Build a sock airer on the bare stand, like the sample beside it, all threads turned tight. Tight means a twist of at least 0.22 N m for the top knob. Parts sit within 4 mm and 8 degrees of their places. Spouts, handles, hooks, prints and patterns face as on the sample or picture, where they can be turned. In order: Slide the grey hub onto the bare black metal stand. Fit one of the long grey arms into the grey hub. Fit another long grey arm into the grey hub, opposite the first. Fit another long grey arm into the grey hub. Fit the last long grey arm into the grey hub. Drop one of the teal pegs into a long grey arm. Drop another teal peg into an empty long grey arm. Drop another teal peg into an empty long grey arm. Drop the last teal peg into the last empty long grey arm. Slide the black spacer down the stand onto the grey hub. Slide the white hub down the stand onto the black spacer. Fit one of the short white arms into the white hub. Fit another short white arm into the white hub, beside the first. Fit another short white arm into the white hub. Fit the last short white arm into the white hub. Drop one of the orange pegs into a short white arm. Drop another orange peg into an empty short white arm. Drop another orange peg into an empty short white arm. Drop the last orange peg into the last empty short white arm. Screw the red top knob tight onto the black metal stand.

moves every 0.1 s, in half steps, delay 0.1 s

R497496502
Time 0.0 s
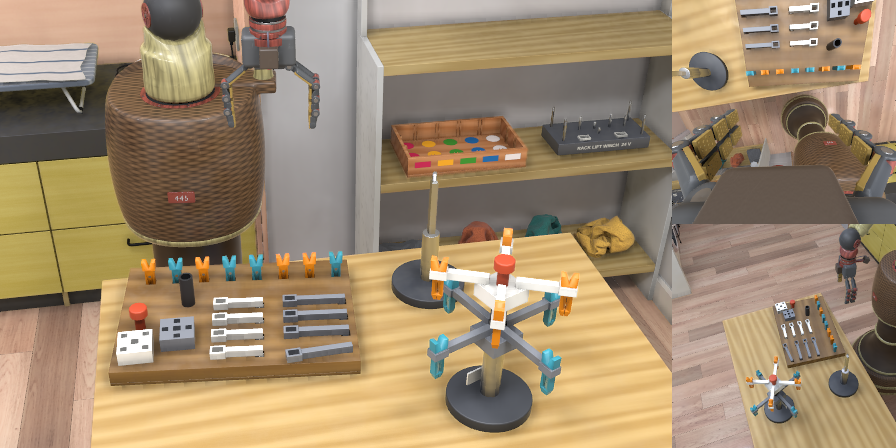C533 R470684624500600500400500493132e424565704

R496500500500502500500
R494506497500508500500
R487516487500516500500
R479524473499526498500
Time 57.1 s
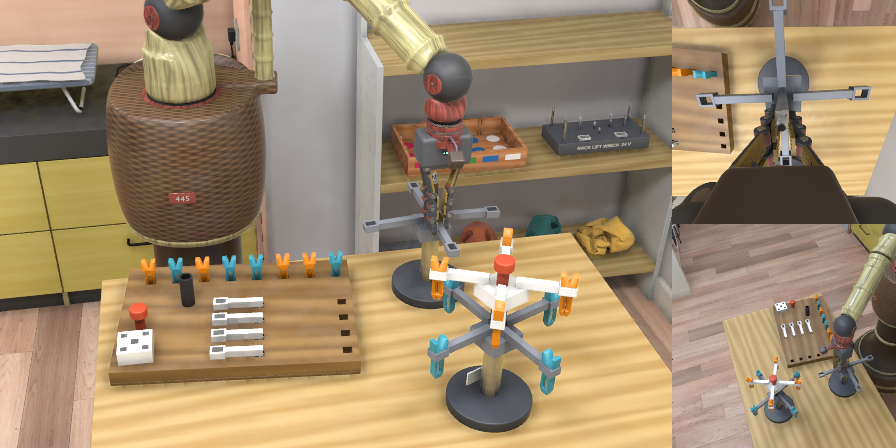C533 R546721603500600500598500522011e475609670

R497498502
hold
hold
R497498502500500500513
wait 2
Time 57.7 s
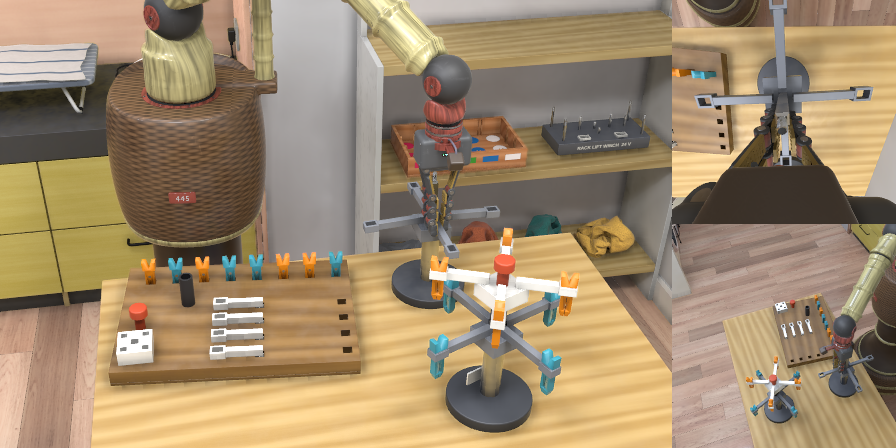C533 R546721603500600500598500522011e475609669

hold
hold
hold
hold
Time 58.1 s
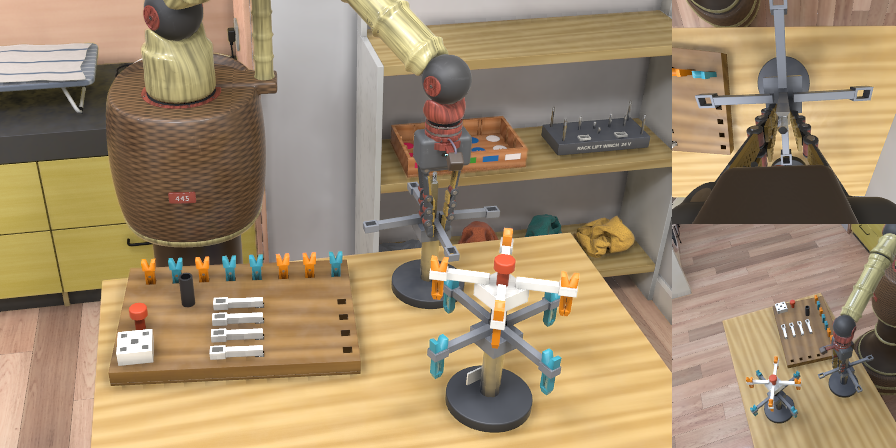C533 R546721603500600500598500522023e475609669

hold
R498482504
R498464504
R498438501
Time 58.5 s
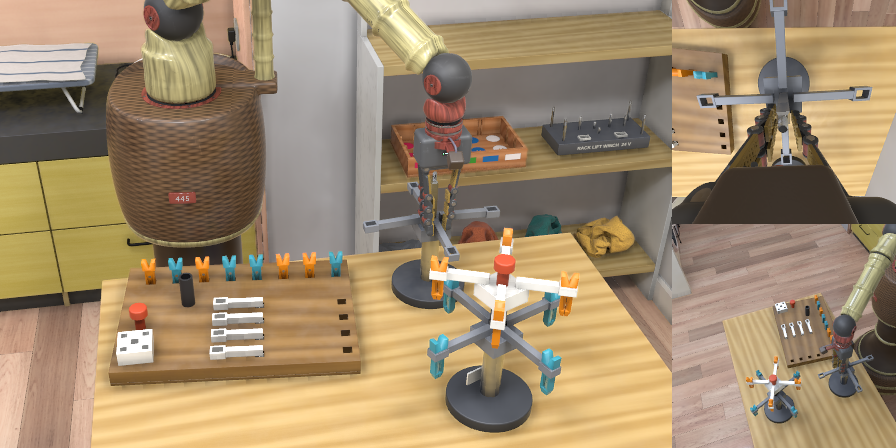C533 R546719603500600500598500522024e475609670

R497424502
R497416502500502500500
R490414503500506500500
R473420502500516500500
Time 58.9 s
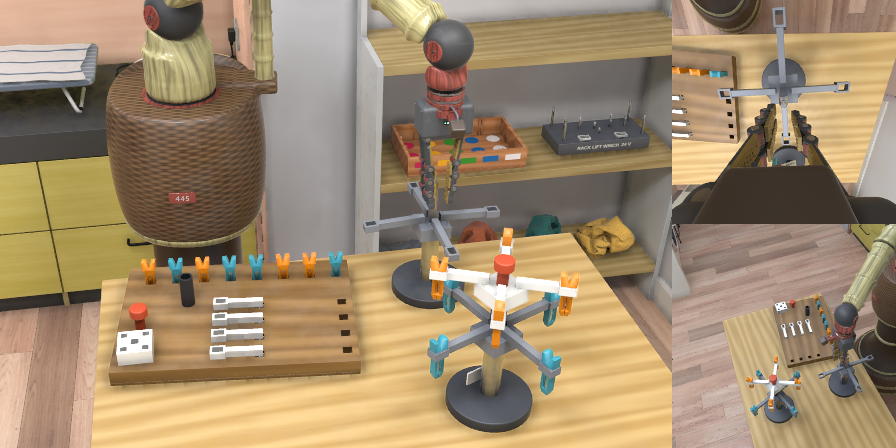C533 R546704603500600500598500521024e472603672

R453430502500526500500
R425448503500534500500
R403466504500536500500
R392486506501536502500
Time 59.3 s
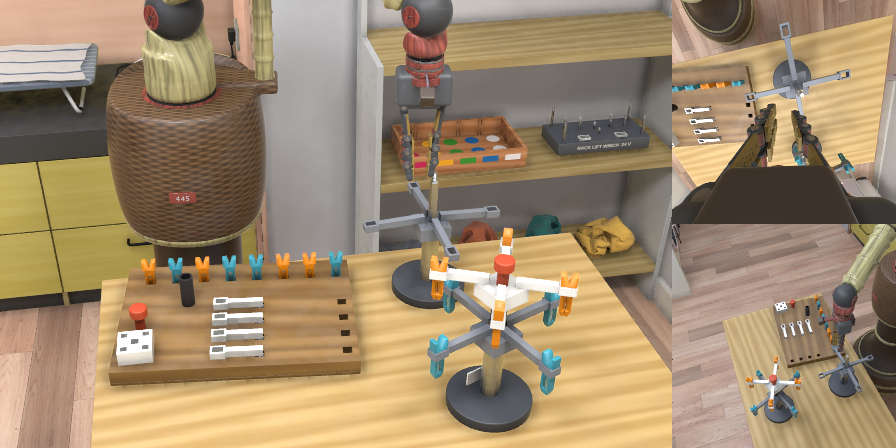C533 R534691603501600499600499500024e464593676

R389500505501538502500
R391514504501538502500
R391520504500538500505
R392528506500536500500
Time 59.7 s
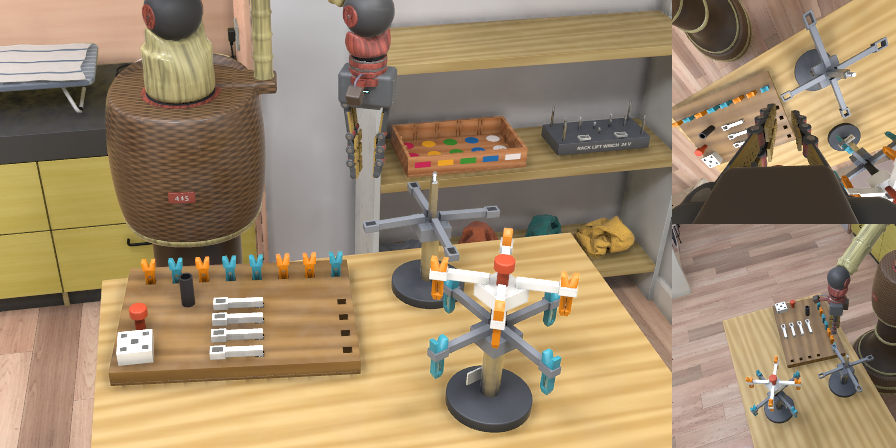C533 R510693603501600500596499473024e451584680

R390532507501536502500
R392536506501536502500
R394538505501536502500
R395538504501536502500
